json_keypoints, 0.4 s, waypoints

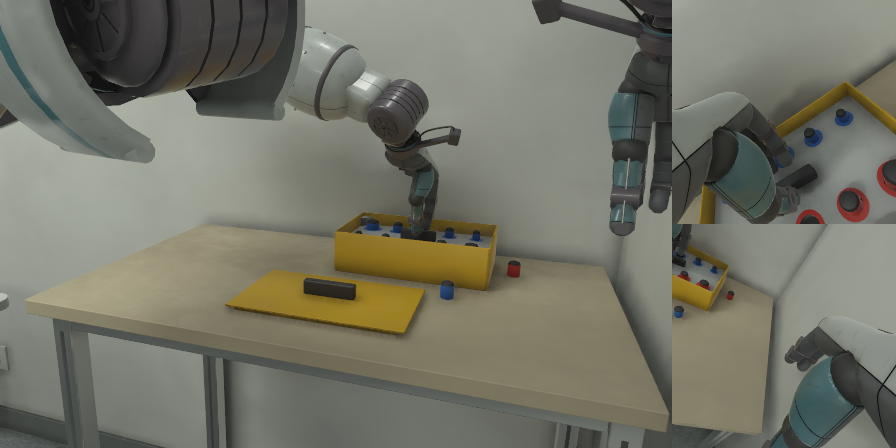R 444 -464 237, 0 0 -100, 100 0 0, 119, tips 21 -14 152, 30 130 154, 6 130 155. L 763 -64 90, 2 0 -100, -97 -23 -2, 27, tips 21 -34 153, 30 -82 155, 6 -82 154. Base. Camera -178 -529 351, 79 56 -25, 58 -81 2
{"right": {"points": [444.1, -463.8, 356.8, 374.6, -463.7, 236.8, 513.6, -463.8, 236.9], "thumb": [21.3, -13.6, 151.9], "index": [29.9, 129.6, 153.6], "middle": [5.7, 130.3, 154.5]}, "left": {"points": [761.6, -64.8, 210.3, 740.5, -69.8, 89.9, 786.4, -58.8, 90.7], "thumb": [21.3, -34.2, 152.8], "index": [29.5, -81.8, 154.9], "middle": [5.5, -81.9, 154.0]}, "base": [0.0, 0.0, 0.000]}

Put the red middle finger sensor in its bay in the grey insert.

{"right": {"points": [443.8, -463.9, 356.8, 374.4, -463.8, 236.8, 513.4, -463.9, 236.9]}, "left": {"points": [761.6, -65.0, 226.1, 740.5, -69.9, 105.7, 786.2, -59.0, 106.4], "thumb": [21.2, -34.5, 152.8], "index": [29.5, -81.7, 154.9], "middle": [5.6, -82.0, 154.0]}, "base": [-0.1, 0.0, 0.000]}
